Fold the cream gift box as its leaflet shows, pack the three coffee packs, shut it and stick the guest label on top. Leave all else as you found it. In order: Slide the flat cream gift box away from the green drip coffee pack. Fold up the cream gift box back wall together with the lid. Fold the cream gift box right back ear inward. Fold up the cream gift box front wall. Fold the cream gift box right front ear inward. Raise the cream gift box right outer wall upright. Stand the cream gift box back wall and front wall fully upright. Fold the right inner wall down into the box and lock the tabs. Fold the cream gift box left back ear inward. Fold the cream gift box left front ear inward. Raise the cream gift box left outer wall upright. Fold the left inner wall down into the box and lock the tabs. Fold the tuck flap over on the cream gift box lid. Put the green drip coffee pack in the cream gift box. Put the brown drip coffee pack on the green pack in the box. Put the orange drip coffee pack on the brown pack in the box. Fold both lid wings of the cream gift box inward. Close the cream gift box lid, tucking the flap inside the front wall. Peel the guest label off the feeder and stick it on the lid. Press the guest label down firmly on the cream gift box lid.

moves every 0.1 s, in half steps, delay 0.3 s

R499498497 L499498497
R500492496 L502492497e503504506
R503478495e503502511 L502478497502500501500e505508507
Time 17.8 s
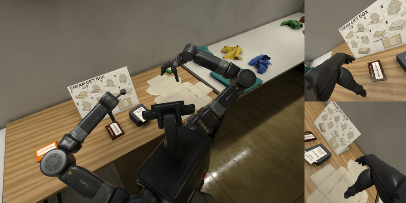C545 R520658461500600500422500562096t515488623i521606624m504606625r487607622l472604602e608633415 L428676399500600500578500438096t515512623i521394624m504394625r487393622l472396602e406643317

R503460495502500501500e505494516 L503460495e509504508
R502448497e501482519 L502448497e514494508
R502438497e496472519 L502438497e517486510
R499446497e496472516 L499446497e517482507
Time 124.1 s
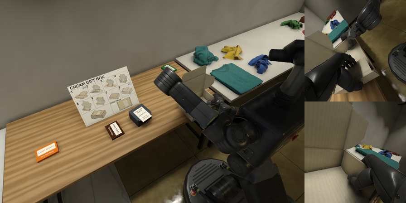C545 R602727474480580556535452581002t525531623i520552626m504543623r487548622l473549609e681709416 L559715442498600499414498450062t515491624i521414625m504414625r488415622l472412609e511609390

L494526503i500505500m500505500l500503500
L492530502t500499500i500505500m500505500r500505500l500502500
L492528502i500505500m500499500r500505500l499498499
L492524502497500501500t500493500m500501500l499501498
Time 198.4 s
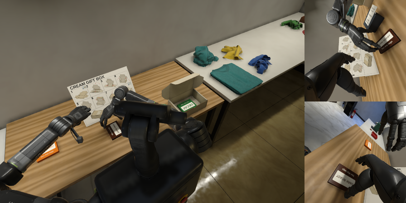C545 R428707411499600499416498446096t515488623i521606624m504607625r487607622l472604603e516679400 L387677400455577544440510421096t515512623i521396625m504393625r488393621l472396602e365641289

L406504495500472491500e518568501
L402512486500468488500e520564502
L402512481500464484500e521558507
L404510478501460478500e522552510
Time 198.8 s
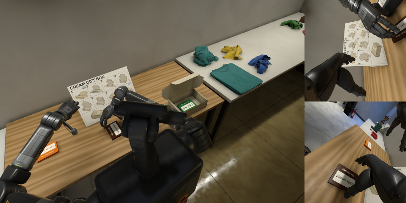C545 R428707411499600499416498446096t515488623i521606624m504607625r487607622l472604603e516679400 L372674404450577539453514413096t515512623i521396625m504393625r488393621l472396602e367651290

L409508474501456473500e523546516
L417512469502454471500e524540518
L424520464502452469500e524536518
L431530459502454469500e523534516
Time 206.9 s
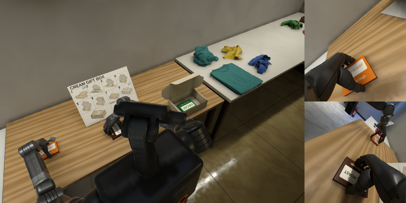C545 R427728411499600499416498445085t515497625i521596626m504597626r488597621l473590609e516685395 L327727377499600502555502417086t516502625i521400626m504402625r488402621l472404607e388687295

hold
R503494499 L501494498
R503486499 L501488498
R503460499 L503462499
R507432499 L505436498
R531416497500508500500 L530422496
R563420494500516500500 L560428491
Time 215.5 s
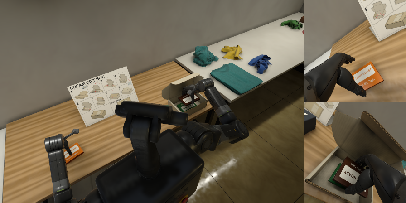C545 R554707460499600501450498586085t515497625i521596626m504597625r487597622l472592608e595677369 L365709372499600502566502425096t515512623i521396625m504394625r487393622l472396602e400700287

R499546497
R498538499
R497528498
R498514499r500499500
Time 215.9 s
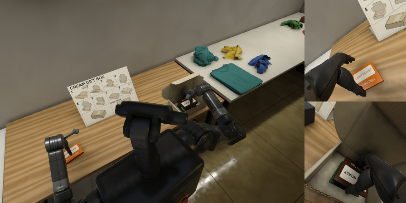C545 R554718460499600501450498586085t515497625i521596626m504597625r487597622l472592608e593680368 L365709372499600502566502425096t515512623i521396625m504394625r487393622l472396602e400700287

hold
hold
hold
hold
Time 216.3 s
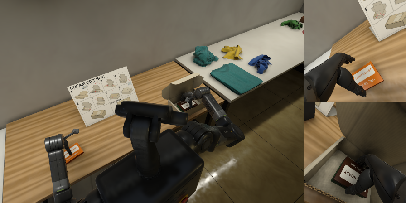C545 R553722460499600502450498586085t515497625i521596626m504597625r487597622l472592608e592682367 L365709372499600502566502425096t515512623i521396625m504394625r487393622l472396602e400700287

hold
R501496498
hold
hold
R498496499
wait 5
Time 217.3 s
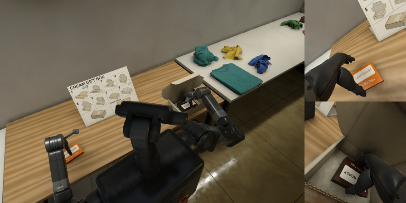C545 R554722460499600502450498586085t515497625i521596626m504597625r487597622l472592608e592682367 L365709372499600502566502425096t515512623i521396625m504394625r487393622l472396602e400700287

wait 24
Rt501512501m500496499r500498500
hold
hold
hold
hold
hold
hold
Rt499512501r500498500
hold
hold
hold
hold
hold
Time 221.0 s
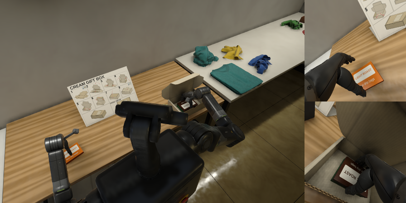C545 R554722460499600502450498586085t516497624i521596626m504597625r487597622l472592608e592682367 L365709372499600502566502425096t515512623i521396625m504394625r487393622l472396602e400700287

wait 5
Rt499507501i500496500m500498500l500501500 L499520497
Rt500501500i500499500m500499500r500499500l500501500 L501540498
Rt500499500i500501500m500501500r500501500 L502554497
R498492499t500499500i500502500m500502500r500502500l500501500 L502554497
R498462499t500499500i500502500m500503500r500503500l500502499 L502552497
R499430497t500498500i500503500m500503500r500503500l500503499 L501544498
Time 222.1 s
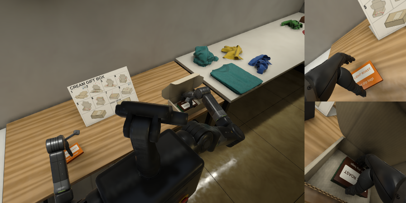C545 R554722460499600502450498586087t516495624i521597625m504597625r487597622l472593608e592682367 L366714372499600502566502425096t515512623i521396625m504394625r487393622l472396602e402702285

R507412483t500494499i500505500m500507500r500507500l500508496 L498536499
R514418471t500494499i500505499m500507500l499511495 L498530499
R511446476i500504499r500505500l500508496
R505478491l499506497
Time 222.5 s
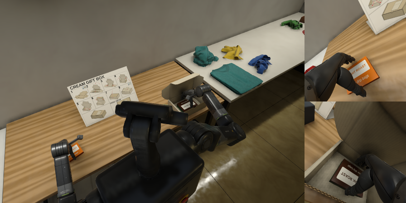C545 R554715460499600502450498586091t516494624i521600625m504600625r487600622l472594607e594680368 L366724372499600502566502425096t515512623i521396625m504394625r487393622l472396602e405703282

Rm500500501 L500500500
hold
hold
hold
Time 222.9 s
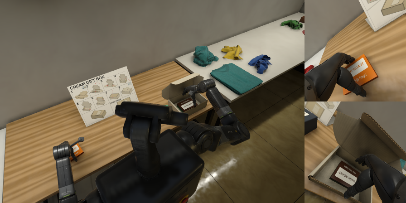C545 R556704456499600502450498586096t516487623i521606624m504607625r487607622l472604602e597677366 L366727372499600502566502425096t515512623i521396625m504394625r487393622l472396602e406704281

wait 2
R509484459 Lt500491501i500504500m500505500r500504500l500503502
R516474419500496500500 Li500505500r500505500
R495476399500490500500 Lt500492501i500499500m500505500r500504500l500503502
R464482401500484500500 Lt500499501m500505500r500504500l500503502
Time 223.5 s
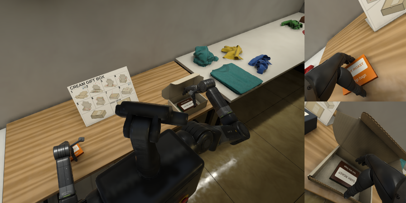C545 R556704456499600502450498586096t516488623i521606624m504606626r487607622l472605602e597677364 L366728372499600502566502425096t515512623i521396625m504394625r487393622l472396602e406704281

R441488405498478499500 Lm500505500r500504500l500504502
R431492410498476499500 L497500501m500505500r500504500l500504502
R424494415498470499500 Lt500497500i500499500m500501500r500503500l500502501
R419494420498464499500 Lt500491501i500502500
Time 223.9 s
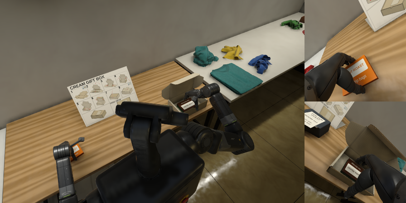C545 R553699437499600502443497582096t516488623i521606624m504606626r487607622l472605602e598682351 L366727371499600502566502425091t515505624i521398625m504401625r488400622l472401605e406704281

R413492430498456499500 Lt500487501i500504501m500501500
R408492439498448499500 Li500504501m500503500
R408492452498442499500 Lt499489501i500505501m500506500r500503500l500501500
R410492465500440500500 Lm500507501
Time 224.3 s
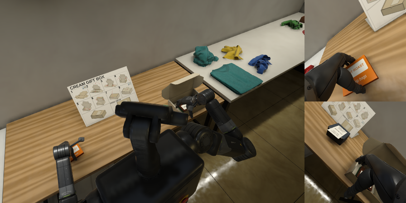C545 R540699422499600502429498570096t516488623i521606624m504606626r487607622l472605602e598683348 L366728372499600502566502425089t515504625i521398625m504402625r487402622l472403606e406704281

R414494474499440502500 Lt498490501i500505501r500504501l500501500
R415494479499440502500 Li500503501m500506500
R418494483499442502500 Lt498489501
R424494484500444500500 Lr501502500
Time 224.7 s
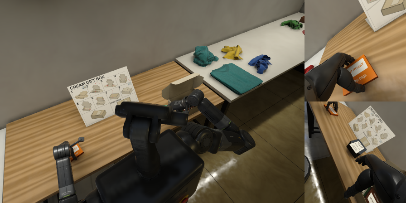C545 R520697410500600501405500533096t516488623i521606624m504606626r487607622l472605602e599677362 L366728372499600502566502425085t516502625i521401626m504402625r487402621l472405606e406704281

R432494487500450500500
R441494490500458500500
R450494490499466502500
R460494493499472502500
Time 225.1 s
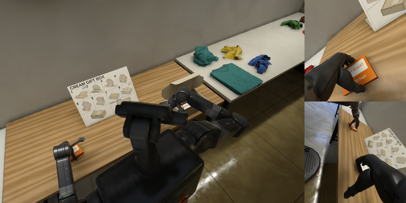C545 R506697407500600500400500497096t516488623i521606624m504606626r487607622l472605602e596669377 L366728372499600502566502425085t515502625i521401626m504402625r487402622l472405607e406704281

R475496495500484500500
hold
hold
hold
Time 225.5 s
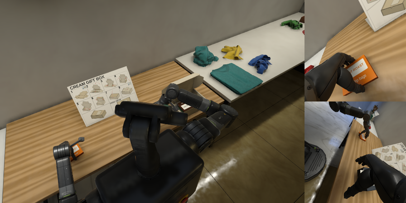C545 R496696405500600500404500471096t516488623i521606624m504606626r487607622l472605602e586669388 L366728372499600502566502425085t515502625i521401626m504402625r488402622l472405607e406704281

hold
hold
R500500500
hold
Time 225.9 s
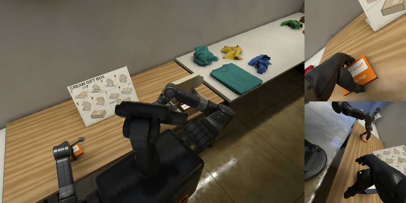C545 R494696405500600500405500469096t516488623i521606624m504606626r487607622l472605602e585670389 L366728372499600502566502425085t515502625i521401626m504402625r488402622l472405607e406704281

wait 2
L498494499
L498486499
L498466499
L503444499
L515428497
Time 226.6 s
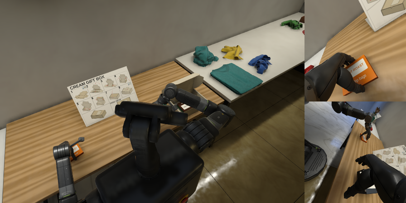C545 R495696405500600500405500469096t516488623i521606624m504606626r487607622l472605602e585670389 L366727372499600502566502425085t515502625i521401626m504402625r488402622l472405607e406704281

L534424496498502499500
L559436494498504499500
L577454493500506500500
L587466492500506500500m501505501r500503501
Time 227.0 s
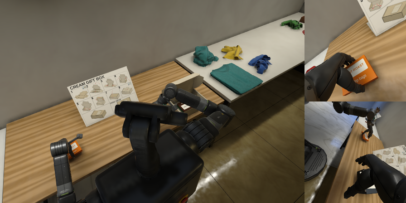C545 R495696405500600500405500469096t516488623i521606624m504606626r487607622l472605602e585670389 L368716371499600502566502425085t515502625i521401626m504402625r488402622l472405607e403702285

L589468493500506500500
L589470493498506499500
L585470493498506499500
L575474494500506500500e509500517
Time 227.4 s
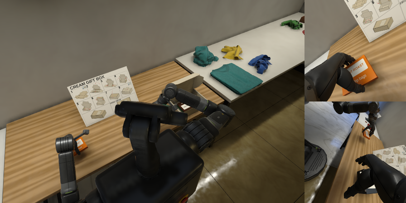C545 R495696405500600500405500469096t516488623i521606624m504606626r487607622l472605602e585670389 L384706370499600502563502423085t515502625i521401626m504402625r488402622l472405607e408704287

L563476494r500502500e490492510
L551480495499504497500e489490512
L540484495499504497500
L523492497
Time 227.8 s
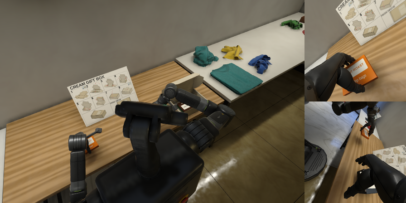C545 R495696405500600500405500469096t516488623i521606624m504606626r487607622l472605602e585670389 L399701369498600502561502420085t515502625i521401626m504402626r488402622l472405607e410705290

hold
hold
L498498499
hold
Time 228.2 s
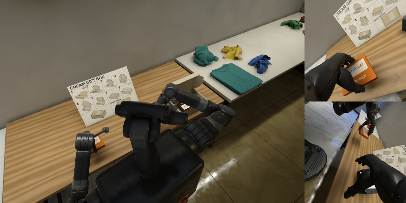C545 R495696405500600500405500469096t516488623i521606624m504606626r487607622l472605602e585669389 L408698368499600502559502419085t515502625i521401626m504402626r487402622l472405607e410704292

B500499500
B499494500
B498487499
R503500499 Lt500489501m500505500 B497481498
B497474497
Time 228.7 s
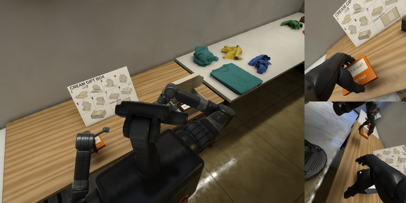C545 R495696405500600500405500469096t516488623i521606624m504606626r487607622l472605602e585669389 L408698369499600502559502419085t515502625i521401626m504402626r487402622l472405607e410704292

B496468497
B495462496
B494458496
B493453495
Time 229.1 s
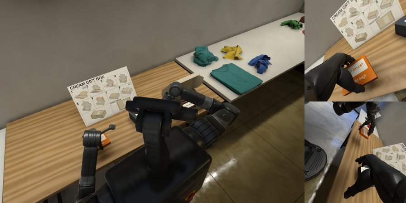C545 R505696410501600500405501470096t516488623i521606624m504606626r487607622l472605602e596669394 L419698374499600502558502419085t515502625i521401626m504402626r487402622l472405607e420704298

B492449495
B492445494
B492442494
B492439494
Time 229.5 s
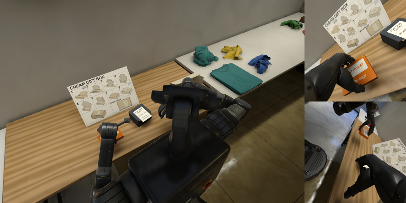C545 R522696418501600500404501471096t516488623i521606624m504606626r487607622l472605602e610669399 L435698384499600502557502418085t515502625i521401626m504402626r487402622l472405607e433704306

B491437494
B491436494
B491435493
B491435493
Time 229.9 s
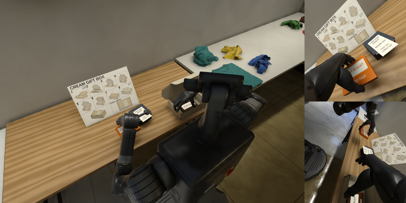C545 R551696431500600500404500473096t516488623i521606624m504606626r487607622l472605602e640669412 L463698398499600502555502417085t515502625i521401626m504402626r487402622l472405607e461704322

B491437494
B491438494
B491440494
B492443494
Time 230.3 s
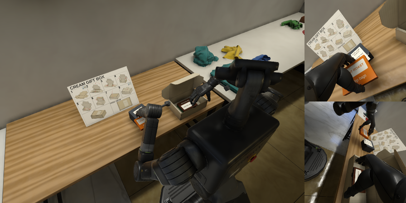C545 R578696443500600500403500475096t516488623i521606624m504606626r487607622l472605602e667669422 L490698412499600501554502416085t515502625i521401626m504402626r487402622l472405607e487704336

B492446495
B493451495
B494456495
R497498498500500500500 B495460496
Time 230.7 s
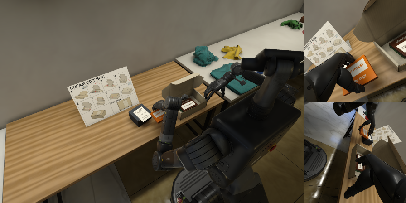C545 R600696452500600500403500476096t516488623i521606624m504606626r487607622l472605602e686670429 L512698423499600502552502415085t515502625i521401626m504402626r487402622l472405607e504704345

B495465497
B496471497
B497478497
B498484498
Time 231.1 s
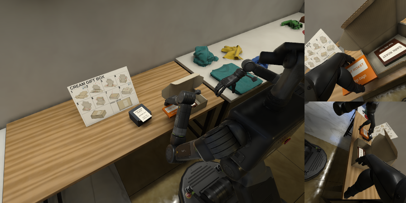C545 R619696460500600500403500478096t516488623i521606624m504606626r487607622l472605602e705670435 L530698431499600502551502414085t515502625i521401626m504402626r487402622l472405607e522704354

B499491499
hold
hold
hold
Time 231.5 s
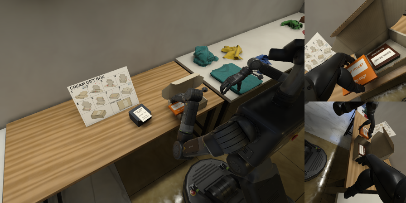C545 R629696463500600500402500478096t516488623i521606624m504606626r487607622l472605602e716670439 L539698435499600502551502414085t515502625i521401626m504402626r487402622l472405607e533704359

R500498500
hold
hold
hold
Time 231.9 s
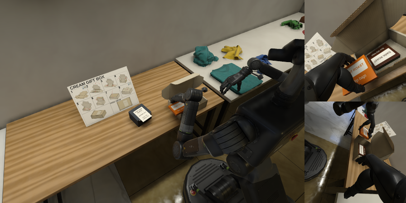C545 R628696463500600500402500478096t516488623i521606624m504606626r487607622l472605602e716669439 L538698435499600502551502414085t515502625i521401626m504402626r487402622l472405607e533704359

hold
L516502521e488488516
L535508543e480476535
L549510560e481470549
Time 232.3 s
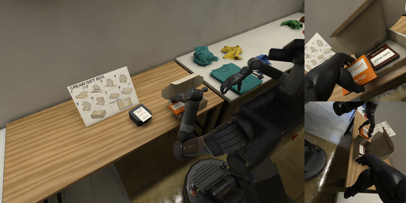C545 R628696463500600500402500478096t516488623i521606624m504606626r487607622l472605602e717669439 L539698436499600502551502414085t515502625i521401626m504402626r487402622l472405607e533704359

L552512566e487466555
L555512570e492464560
L551516568e493462558
L540524564e497468546
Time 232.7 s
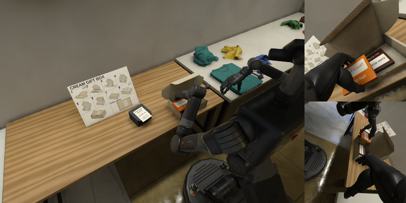C545 R628696463500600500402500478096t516488623i521606624m504606626r487607622l472605602e717669439 L548701447499600501551502414085t515502625i521401626m504402626r487402622l472405607e530698368

L525536558e507482532
L510548535
L502554513
L498550499
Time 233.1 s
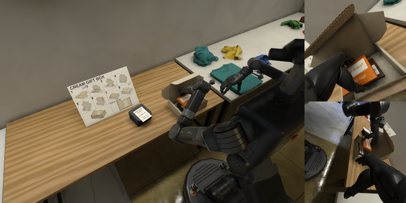C545 R628696464500600500402500478096t516488623i521606624m504606626r487607622l472605602e717669439 L556705459499600501551502414085t515502625i521401626m504402626r487402622l472405607e529692377

L497540498
L498522499
hold
L501498498
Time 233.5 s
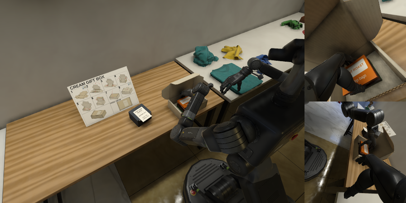C545 R628696463500600500402500478096t516488623i521606624m504606626r487607622l472605602e717669439 L557715462499600501551502414085t515502625i521401626m504402626r487402622l472405607e531694376

L499498497500502500500
hold
hold
Lt500494501i500501500m500503500r500502500
Lt501500500i500501500m500501500r500500501
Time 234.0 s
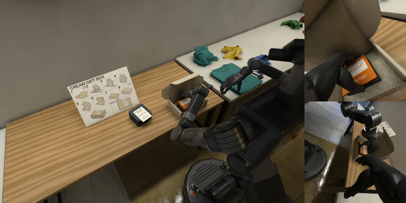C545 R628696463500600500402500478096t516488623i521606624m504606626r487607622l472605602e717669439 L557717462499600501550502413085t515502625i521401626m504402626r487402622l472405607e531695375

Lt500501500i500499500m500499500r500499500l500499500
Lt499501500i500498500m500498500r500498500l500498499
Lt499501500i500498499m500497500r500497500l500498499
Lt500502500i500498499m500497500r500497500
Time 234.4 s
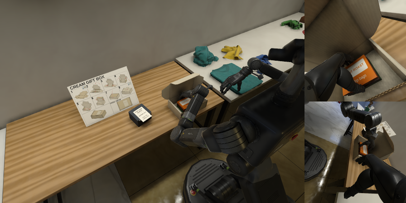C545 R628696463500600500402500478096t516488623i521606624m504606626r487607622l472605602e717669439 L557717462499600501550502413087t516504624i521400626m504402626r487401622l472405606e531695375

Lt500507499i500496499m500494500r500494500l500496499
Li500494498l500495498
Lt500505499l500493496
Ll500495497
